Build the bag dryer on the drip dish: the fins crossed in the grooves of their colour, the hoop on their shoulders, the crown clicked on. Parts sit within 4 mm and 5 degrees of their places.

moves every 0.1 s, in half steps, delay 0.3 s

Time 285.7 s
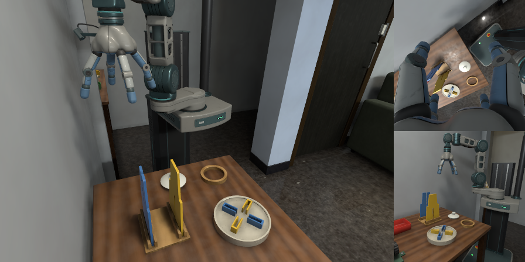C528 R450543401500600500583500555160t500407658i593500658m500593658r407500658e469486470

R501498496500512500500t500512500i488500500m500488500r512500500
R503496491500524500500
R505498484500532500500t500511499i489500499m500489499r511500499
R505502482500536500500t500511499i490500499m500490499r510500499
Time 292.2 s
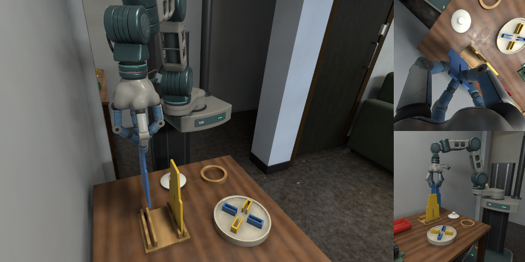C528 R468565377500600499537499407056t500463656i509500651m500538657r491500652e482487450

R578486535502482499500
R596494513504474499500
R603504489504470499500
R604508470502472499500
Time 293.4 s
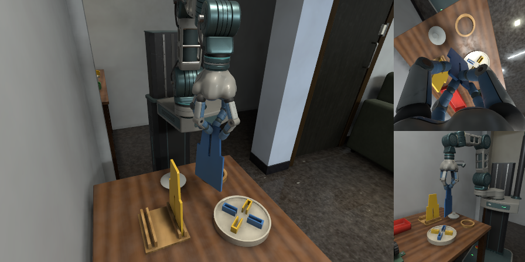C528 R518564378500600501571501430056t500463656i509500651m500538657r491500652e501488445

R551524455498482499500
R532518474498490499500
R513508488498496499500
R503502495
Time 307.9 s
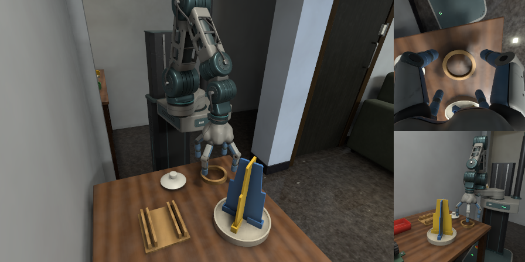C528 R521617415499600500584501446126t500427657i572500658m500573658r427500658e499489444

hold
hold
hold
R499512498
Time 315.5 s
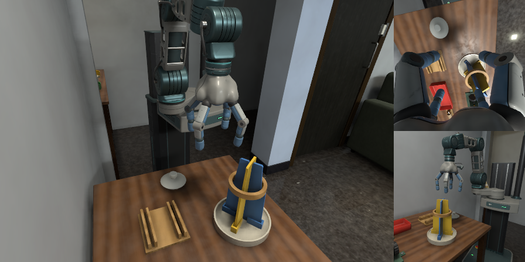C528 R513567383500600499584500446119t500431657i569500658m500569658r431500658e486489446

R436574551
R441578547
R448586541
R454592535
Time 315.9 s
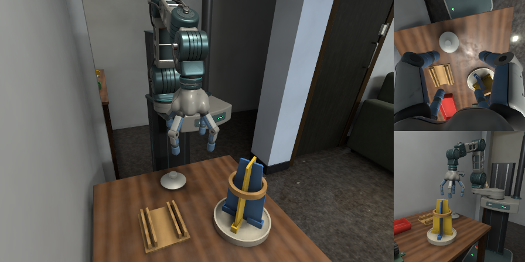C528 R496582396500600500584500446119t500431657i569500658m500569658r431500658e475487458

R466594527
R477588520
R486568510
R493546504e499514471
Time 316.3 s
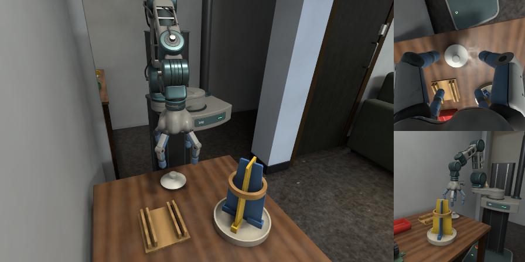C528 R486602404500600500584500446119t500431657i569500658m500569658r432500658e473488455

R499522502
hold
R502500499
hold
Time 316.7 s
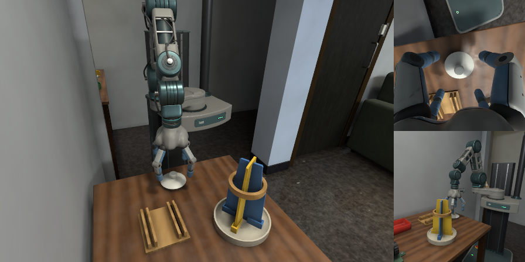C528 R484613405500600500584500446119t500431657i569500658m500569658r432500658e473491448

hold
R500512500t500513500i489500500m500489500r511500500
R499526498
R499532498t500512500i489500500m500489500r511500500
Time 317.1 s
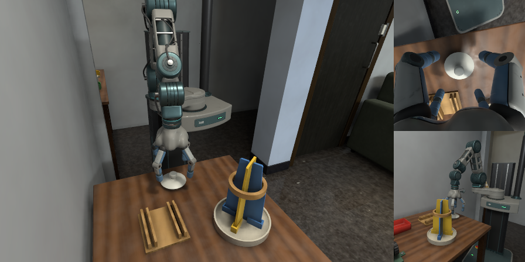C528 R484613405500600500584500446119t500431657i569500658m500569658r432500658e473491448

R500528500t500512500i489500500m500489500r511500500
R501516502t500512500i488500500m500488500r512500500
R500506500t500512500i488500500m500488500r512500500
Rt500505500i488500500m500488500r512500500
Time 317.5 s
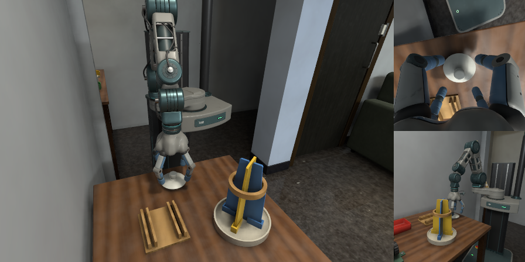C528 R484619405500600500584500446090t500447657i556500658m500556658r444500658e475493443

Rt500505500i494500500m500494500r506500500
Ri494500499m500494499r505500499
Rt500507498i490500497m500490497r510500497
Rt500509500i489500500m500489500r511500500
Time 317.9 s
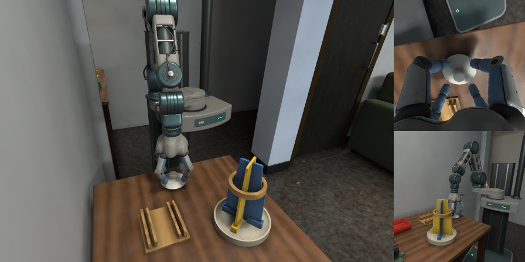C528 R484619405500600500584500446066t500458657i543500658m500543658r458500658e475493442

Rt500511500i489500500m500489500r511500500
Rt500510501i491500501m500490501r509500501
Rt500511500i489500500m500489500r511500500
Rt500511500i489500500m500489500r511500500
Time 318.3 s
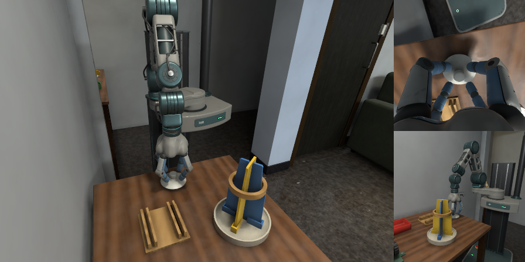C528 R484619405500600500584500446046t500468657i532500657m500533657r468500657e475493442

Rt500505498i492500497m500492497r508500497
Rt500513494i480500490m500480490r520500490
Rt500520488i470500481m500469481r530500481
R500492500t500522488i468500479m500467479r532500479
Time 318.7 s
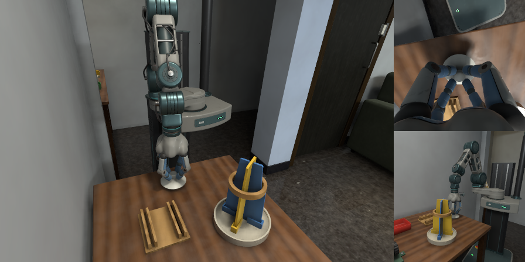C528 R484619405500600500584500446023t500479657i521500657m500522657r479500657e475493442

R502478499
R507458496r531500480
R515436489
R525420480
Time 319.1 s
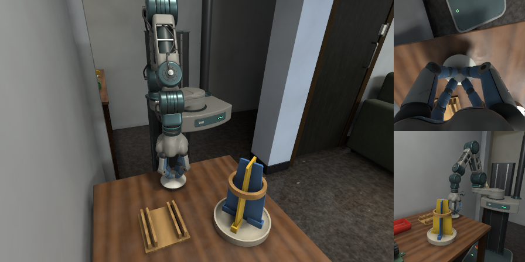C528 R484617405500600500584500446019t500481655i519500656m500519656r481500656e475492444

R530412476
R535408472
R539408469
R543412468
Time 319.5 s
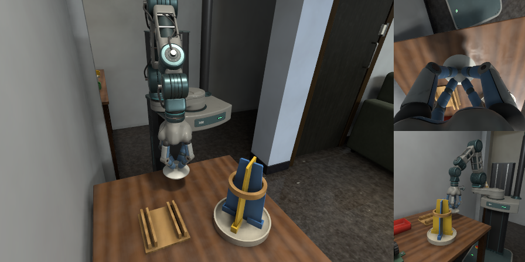C528 R489601401500600500584500446019t500481655i519500656m500519656r481500656e474488453

R546414465
R549418462
R552420459
R557426455
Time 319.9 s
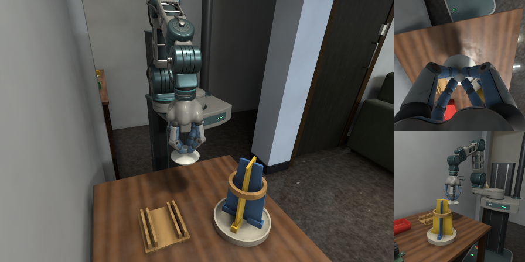C528 R497582395500600500584500446019t500481655i519500656m500519656r481500656e476487457

R563432452
R568440448
R571448445
R576462441
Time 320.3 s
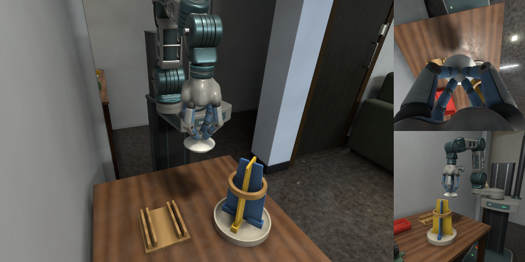C528 R509566386500600500584500446019t500481655i519500656m500519656r481500656e483487451

R580476440
R580494440e559530432
R575514444
R559524455
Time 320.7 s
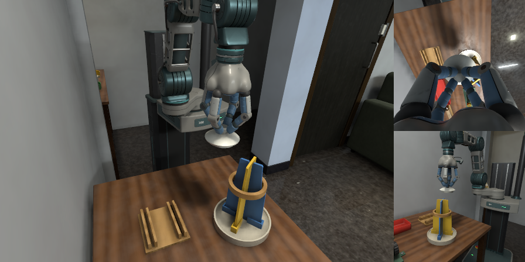C528 R524557374500600501584500446019t500481655i519500656m500519656r481500656e494491439

R539526469
R520518483
R506508494
hold
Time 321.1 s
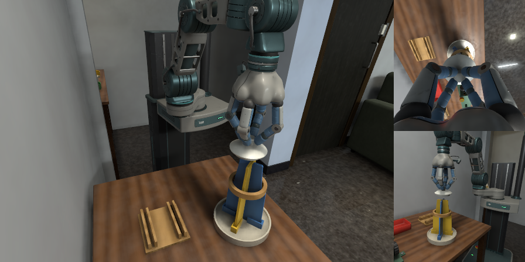C528 R537561364500600501584501446019t500481655i519500656m500519656r481500656e504497428

hold
hold
R500508500
R501516502
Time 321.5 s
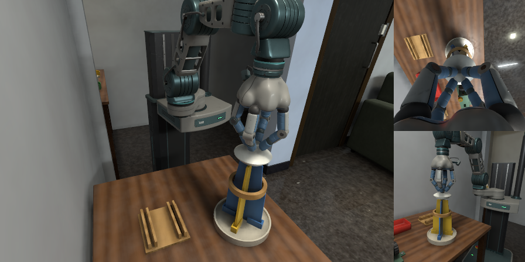C528 R538562363500600500584500446019t500481655i519500656m500519656r481500656e505497427

R501520502
R500518500
R500516500
R500516500
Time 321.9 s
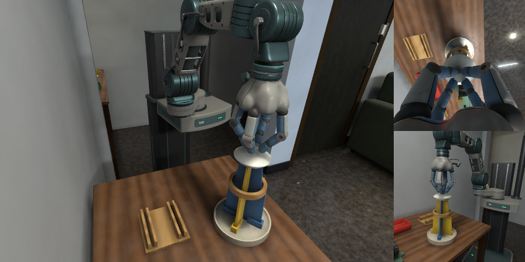C528 R538565364500600500584500446019t500481655i519500656m500519656r481500656e505497428

R500514500
R500512500
hold
hold
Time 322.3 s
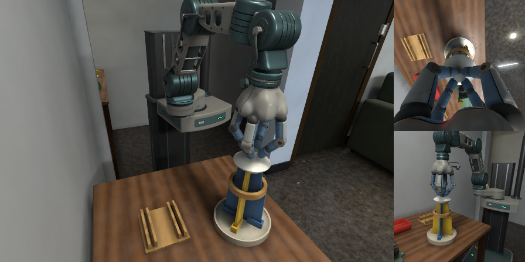C528 R538568364500600500584500446019t500481655i519500656m500519656r481500656e504497427

R500506500
R500500500
R500496500
R500492500
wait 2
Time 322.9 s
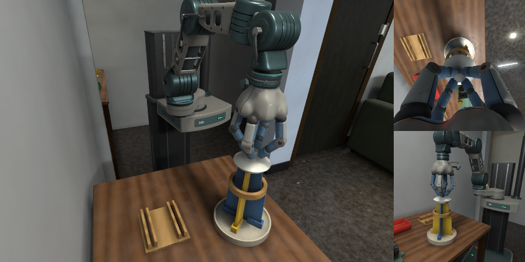C528 R538568364500600500584500446019t500481655i519500656m500519656r481500656e505497427

hold
R500502500
R500506500
hold
hold
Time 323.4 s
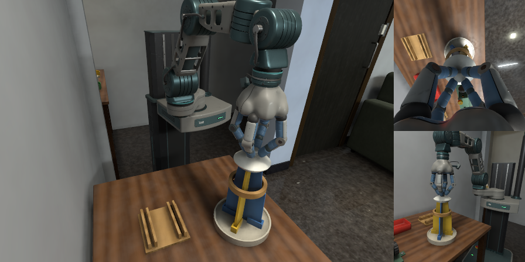C528 R538567363500600500584500446019t500481655i519500656m500519656r481500656e505497427

hold
R500498500t500510495i483500491m500482491r517500491
R500494500t500500501i500500501m500501500r500500501
R501482502t500498500i502500500m500502500r498500500
R501468502t500496500i504500500m500504500r496500500
R500446500t500489500i511500500m500510500r489500500
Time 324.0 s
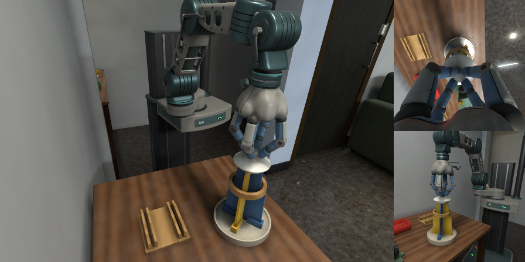C528 R538567363500600500584500446020t500481656i520500656m500520656r481500656e505497427

R498428501t500476501i524500501m500523501r477500501
R499418498t500472502i533500501m500532501r467500501
R500418500t500466501i536500500m500537500r463500500e527492500
R500438500t500475500i526500500m500526500e527494500
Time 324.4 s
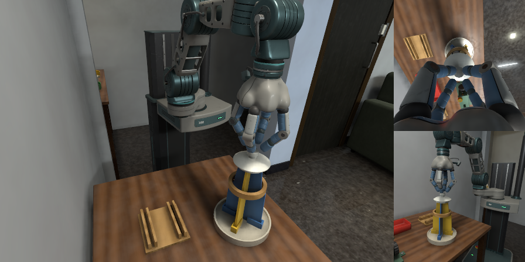C528 R538561364500600500584500446030t500476656i524500656m500525656r476500656e505497428

R502460501
R498480501m500506500r494500500
Rt500498500
hold
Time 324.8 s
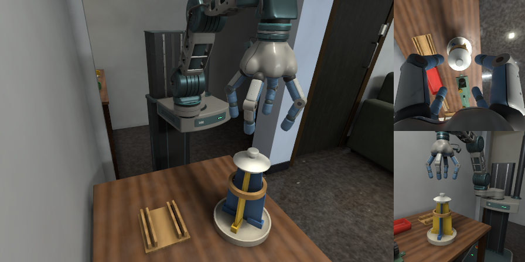C528 R538544364500600500584500446110t500435658i564500658m500565658r435500657e510496428

hold
hold
hold
hold
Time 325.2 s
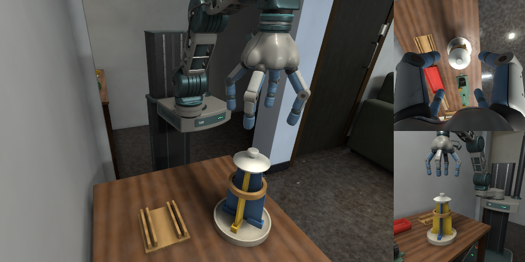C528 R538542364500600500584500446117t500432658i568500658m500568658r432500657e510496427

hold
hold
hold
hold
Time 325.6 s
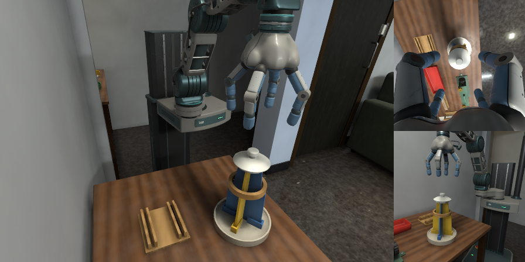C528 R538542364500600500584500446117t500432658i568500658m500568658r432500657e510496427

hold
hold
hold
hold
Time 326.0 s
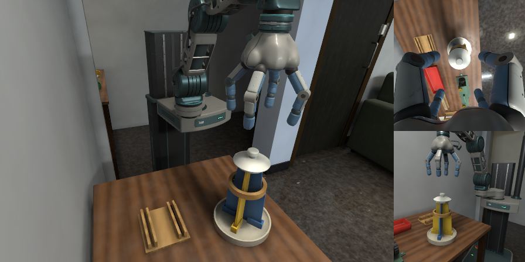C528 R538542364500600500584500446117t500432658i568500658m500568658r432500657e510496427

done
